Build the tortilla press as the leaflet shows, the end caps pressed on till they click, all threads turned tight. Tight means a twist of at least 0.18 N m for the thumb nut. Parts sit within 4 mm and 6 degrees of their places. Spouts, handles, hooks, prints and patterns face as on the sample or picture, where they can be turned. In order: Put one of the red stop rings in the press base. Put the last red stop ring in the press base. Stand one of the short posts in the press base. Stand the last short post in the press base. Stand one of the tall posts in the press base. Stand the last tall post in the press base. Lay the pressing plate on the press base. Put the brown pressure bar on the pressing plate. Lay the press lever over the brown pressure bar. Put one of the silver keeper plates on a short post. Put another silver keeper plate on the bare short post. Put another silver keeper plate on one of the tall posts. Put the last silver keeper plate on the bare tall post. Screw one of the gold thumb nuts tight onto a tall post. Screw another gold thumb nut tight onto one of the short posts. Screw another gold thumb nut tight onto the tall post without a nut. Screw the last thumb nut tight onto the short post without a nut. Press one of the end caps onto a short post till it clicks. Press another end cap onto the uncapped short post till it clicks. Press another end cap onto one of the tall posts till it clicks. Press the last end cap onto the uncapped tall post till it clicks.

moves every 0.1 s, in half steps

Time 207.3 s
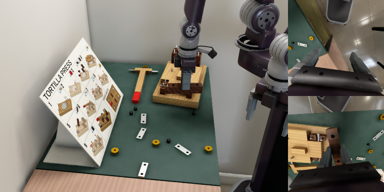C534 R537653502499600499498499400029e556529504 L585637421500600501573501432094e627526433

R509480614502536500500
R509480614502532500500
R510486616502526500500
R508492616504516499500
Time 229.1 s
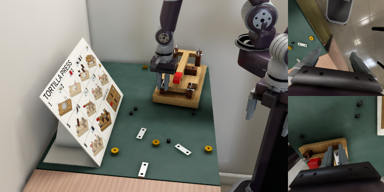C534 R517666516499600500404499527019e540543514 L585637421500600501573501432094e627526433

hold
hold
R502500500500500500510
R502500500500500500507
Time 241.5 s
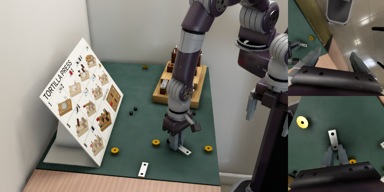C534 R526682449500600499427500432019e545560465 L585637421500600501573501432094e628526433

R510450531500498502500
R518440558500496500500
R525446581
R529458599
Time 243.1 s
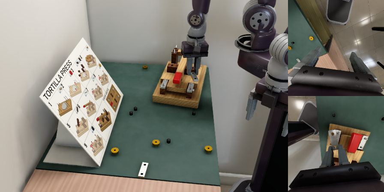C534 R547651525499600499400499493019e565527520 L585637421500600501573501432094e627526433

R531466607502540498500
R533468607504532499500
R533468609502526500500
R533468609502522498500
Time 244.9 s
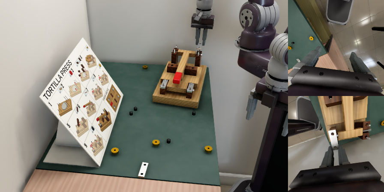C534 R563645579499600499404500527019e579529548 L585637421500600500573501432094e628526433

hold
hold
hold
R502500500
R502504500
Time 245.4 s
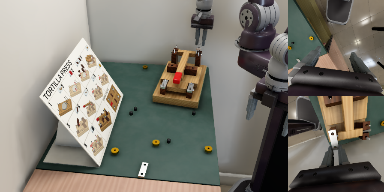C534 R563646579499600499404500527019e579529548 L585637421500600500573501432094e628526433

R502506498
R502506498
R502508498
R502510498
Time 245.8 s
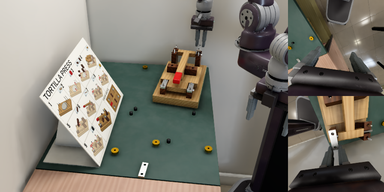C534 R563648579499600499404500527019e578530549 L585637421500600500573501432094e628526433

R502512500
R502512500
R502512500
R502512498
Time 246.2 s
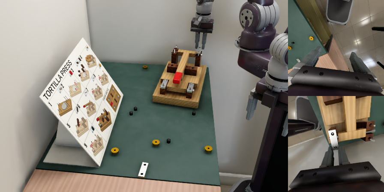C534 R563651579499600499404500527019e577532551 L585637421500600500573501432094e628526433

R502514498
R502514498
hold
hold
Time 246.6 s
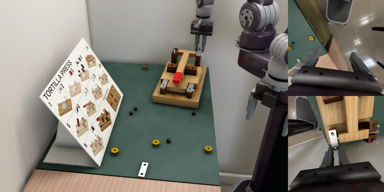C534 R563653579499600499404500527019e577534552 L585637421500600500573501432094e628526433

R500498498
hold
R502498500500500500510
R502498500500500500507
hold
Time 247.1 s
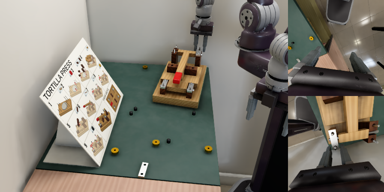C534 R563653579499600499404500527026e577534552 L585637421500600500573501432094e628526433

hold
hold
hold
R502482498
R499464496
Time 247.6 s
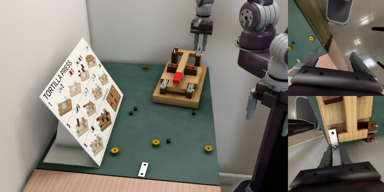C534 R563651579499600500404500527026e577533551 L585637422500600500573501432094e628526433

R493446479
R484440458
R472460429500498500500
R463488404500498500507
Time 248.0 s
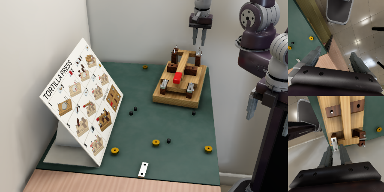C534 R559642569499600500403499526026e578525541 L585637421500600500573501432094e628526433

R457506391
R455512389
R457512391498500500500
R457512391
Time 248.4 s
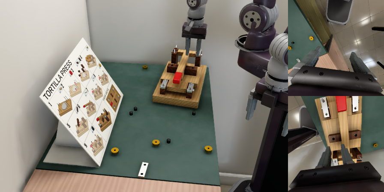C534 R549644547500600501403500526033e572524530 L585637421500600500573500432094e627526433

R459512389
R456512387
R457512389498498500500
R457514391
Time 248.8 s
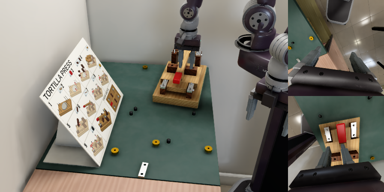C534 R539647524500600501403500525033e564525519 L585637421500600500573500432094e628526433

R457516389
R457518391
R457520391498500502500
R457524391
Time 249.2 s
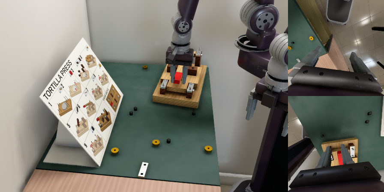C534 R530651502500600501403500525033e556529505 L585637421500600500573500432094e628526433

R457526391
R457530391
R459530392
R457530393
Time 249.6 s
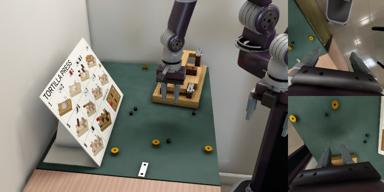C534 R520657480500600501403500525033e549537491 L585637421500600500573501432094e628526433

R457530393
R459532392496498503500
R459532392
R457532393
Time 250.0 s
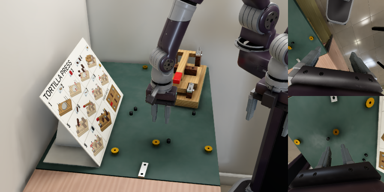C534 R511664458500600500403500524033e544547478 L585637421500600500573501432094e628526433

R458532395
R458532395
R460532398498498500500
R465532406
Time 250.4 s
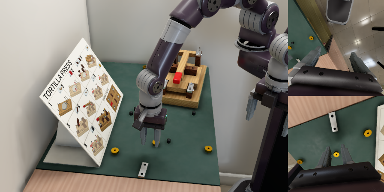C534 R502671437500600500403500523033e541561466 L585637421500600500573501432094e628526433

R474526427
R484516454498500502500
R493508477
hold
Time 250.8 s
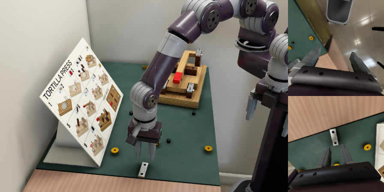C534 R499674428500600500403500523033e539570461 L585637421500600501573501432094e628526433

hold
hold
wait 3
R502496502
hold
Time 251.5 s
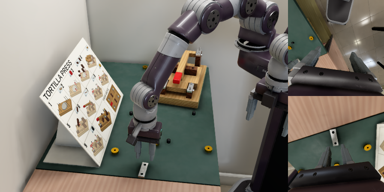C534 R499674428499600500403499523033e539571461 L585637421500600501573501432094e628526433

hold
hold
R504506501
R504516501
R504528501
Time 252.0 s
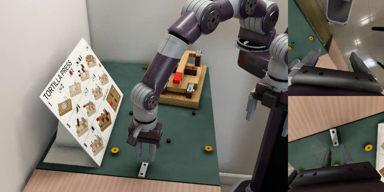C534 R499676428500600500403500523033e539572461 L585637421500600501573501432094e628526433

R502534502
R502530502
R502520502
R502508500
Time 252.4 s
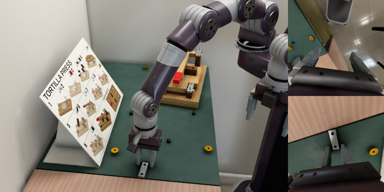C534 R499682428499600500403500523033e539577460 L585637421500600501573501432094e628526433

hold
hold
R502498502500500500467
hold
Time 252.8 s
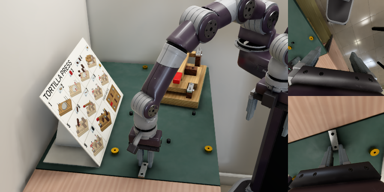C534 R499682428499600500403500523019e538577460 L585637421500600501573501432094e628526433

hold
hold
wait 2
R502484502
R505468507
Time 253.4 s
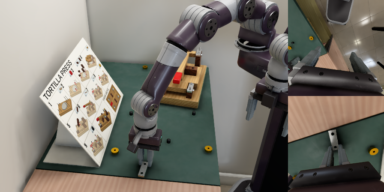C534 R499681429499600500403500523019e539576460 L585637421500600501573501432094e628526433

R510448533
R516440560
R522444588
R526456601
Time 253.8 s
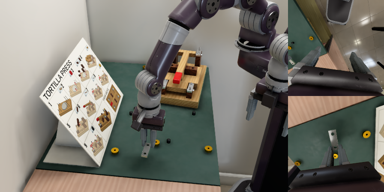C534 R502670442499600499403499523019e540562467 L585637421500600501573501432094e628526433

R527464609
R527466609502502500500
R529464611
R529464609
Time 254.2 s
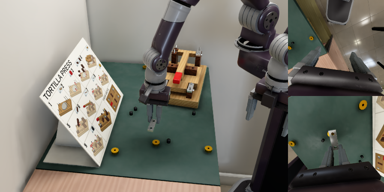C534 R508663464499600499403499524019e542549480 L585637421500600501573501432094e628526433

R529466609
R529466609
R527466607
R527464611
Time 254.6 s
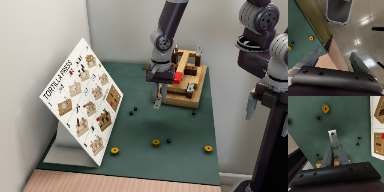C534 R513657487499600499403499524019e545539494 L585637421500600501573501432094e628526433

R527466609
R529466609
R529468609502502498500
R529470611
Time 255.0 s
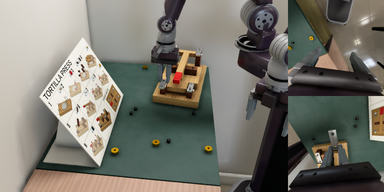C534 R518650509499600499403500525019e551532508 L585637421500600501573501432094e627526433

R529474611
R529476613
R529478613
R529480613
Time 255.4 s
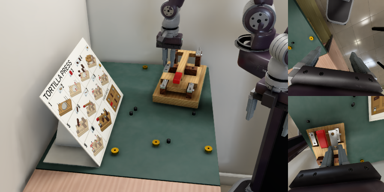C534 R524646532499600499403500525019e556529520 L585637421500600501573501432094e628526433

R529480613
R527480611
R527480613502502500500
R527482613
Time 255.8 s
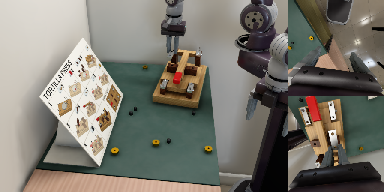C534 R529642555499600499403500526019e562528532 L585637421500600501573501432094e628526433

R529486613
R529492613
R527508607
R523522598
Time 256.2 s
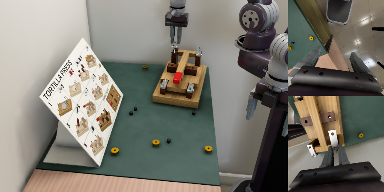C534 R535642577500600499403500526019e565531544 L585637421500600501573501432094e628526433

R518522574
R513514549
R507506521
R505500505
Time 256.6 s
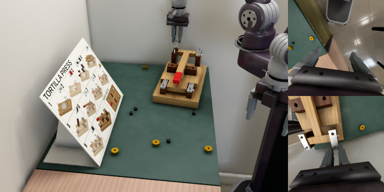C534 R537645586500600500403500526019e565535551 L585637421500600500573501432094e628526433

hold
hold
hold
hold
R502502500
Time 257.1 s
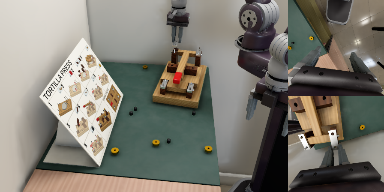C534 R537645586500600500403500526019e565535551 L585637421500600500573501432094e628526433

R502506500
R502508500498500502500
R500508498
R502510498
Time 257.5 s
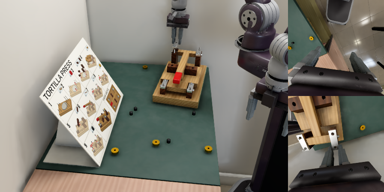C534 R537647587499600499403499526019e564537552 L585637421500600500573501432094e628526433

R502510498
R502512500
R502512500
R502512498
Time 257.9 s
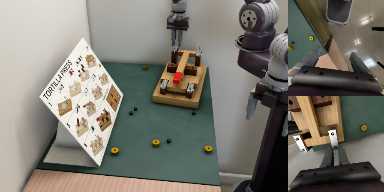C534 R537650587499600499403499526019e563538553 L585637421500600500573501432094e628526433

R502512498
R502514500
R502512500
hold
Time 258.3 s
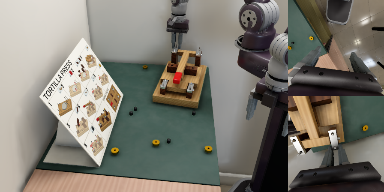C534 R537653587499600499403499526019e563540554 L585637421500600500573501432094e628526433

R502500498
hold
hold
R500500500500500500510
R500500500500500500507
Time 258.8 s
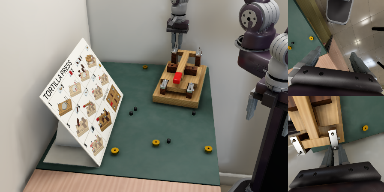C534 R537653587499600499403499526029e563541554 L585637421500600500573501432094e628526433

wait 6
R502498498
hold
hold
hold
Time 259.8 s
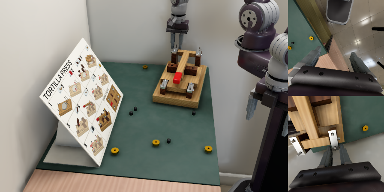C534 R537653586499600499403499526026e562541554 L585637421500600500573501432094e628526433

R502482498
R500464498
R493446495502496500500
R483444492502488500500
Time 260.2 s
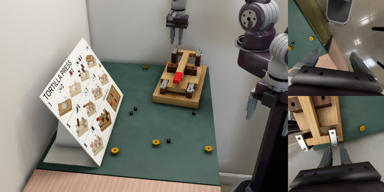C534 R536646586499600500403499524026e564537551 L585637421500600500573501432094e628526433

R456472486500470500500
R429512481500454500513
R415550485500446500500
R412570494500446500500
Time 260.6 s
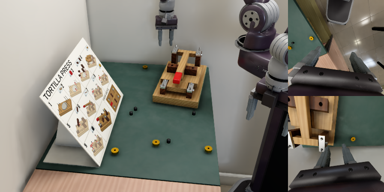C534 R523648583500600500400500497039e557540550 L585637421500600500573501432094e628526433

R416580505500448500500
R423580512500450502500
R430580520500452502500
R437574525503456504500
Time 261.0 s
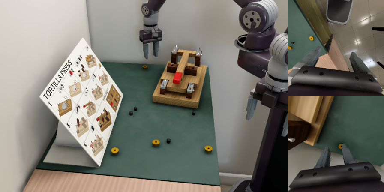C534 R505666586501600500409501458039e544559554 L585637421500600501573501432094e628526433

R455556522503466504500
R472536516500478502500
R487516510500490502500
hold
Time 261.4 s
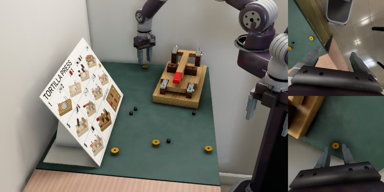C534 R499673590500600500416500446039e539570556 L585637421500600501573501432094e628526433

hold
hold
R502506500
R502516500
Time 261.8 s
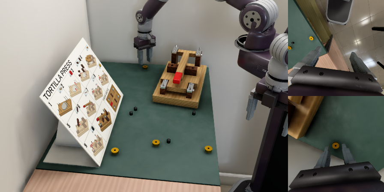C534 R499674590500600500416500446039e539571556 L585637421500600501573501432094e628526433

R504528499
R504534499
R504532499
R502522500
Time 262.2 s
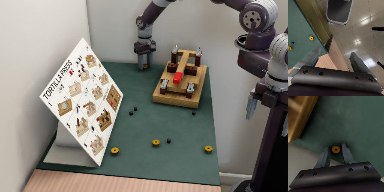C534 R499681590500600500416500446039e539576557 L585637421500600500573501432094e628526433

R502510500
hold
hold
R502498498502500500461
hold
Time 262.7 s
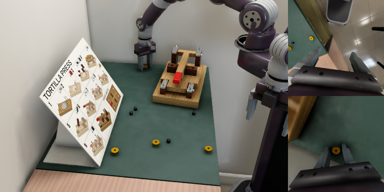C534 R499682590500600501416500446027e539577557 L585637421500600500573501432094e628526433

R502498500500500500500
hold
hold
hold
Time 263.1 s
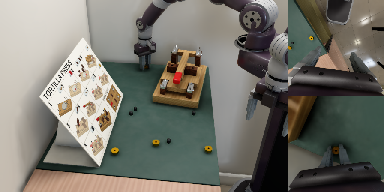C534 R499682590500600501416500446023e539577557 L585637421500600500573501432094e628526433

R502482498
R504466497500498500500
R513438492500492500500
R524416485500484500500
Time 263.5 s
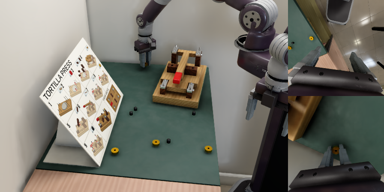C534 R500676589499600501417500444023e540571556 L585637421500600500573500432094e628526433

R536400479500474500500
R545400474500468498500
R551400475498464498500
R554400479498464498500
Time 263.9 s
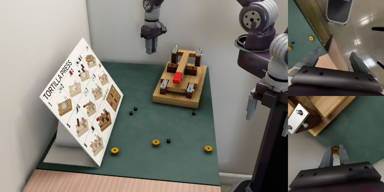C534 R508656584499600501431500428023e547551551 L585637421500600500573500432094e628526433

R552402483498464498500
R555408487500464498500
R559436490500460498500
R568470495500456498500
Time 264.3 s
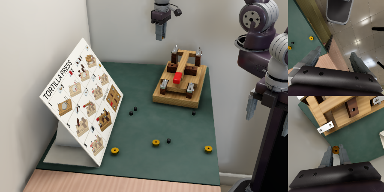C534 R519638582499600501452501412023e558535546 L585637421500600500573500432094e628526433

R577502504500450498500
R578518512500448500500
R564520512500458500500
R543514508500474498500
